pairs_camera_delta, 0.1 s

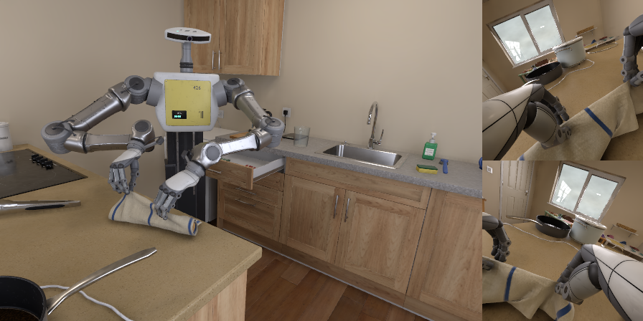R -386 101 985, 11 99 1, -48 6 -87, 0, tips 18 46 133, 18 59 136, 6 52 136, -11 66 130. L -244 161 913, -34 90 26, 49 -7 87, 11, tips 17 -38 133, 24 -65 134, 7 -67 135, -11 -73 131. Base. Camera 1400, 4 -96 -28

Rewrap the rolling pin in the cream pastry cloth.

R: position x=-7 y=+2 z=+9 rotation rx=+0.4 ry=+4.7 rz=+1.1 thumb thumb_x=+2 thumb_y=+24 thumb_z=-11 index index_x=+3 index_y=-20 index_z=-8 middle middle_x=+0 middle_y=-9 middle_z=-5 ring ring_x=+0 ring_y=+1 ring_z=+0 | L: position x=-14 y=+6 z=-1 rotation rx=+0.3 ry=+4.6 rz=+0.7 grip=-1 thumb thumb_x=+0 thumb_y=+1 thumb_z=+2 index index_x=+1 index_y=+2 index_z=+1 middle middle_x=+0 middle_y=+3 middle_z=+1 ring ring_x=+0 ring_y=+5 ring_z=+0 | base forward=+0 left=+0 turn_left=+0.0
